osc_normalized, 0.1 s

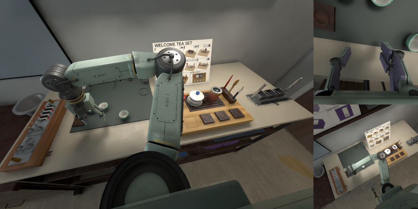R 566 238 79, -1 -1 -100, 16 -99 1, 67. Base. Head -11 50. Camera 232 -15 528, 63 -12 -77, -19 -98 0

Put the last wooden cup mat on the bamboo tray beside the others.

[0.055, 0.146, -0.009, -0.003, -0.008, -0.078, -0.12, 0.000, 0.000, 0.000, 0.000, 0.000]
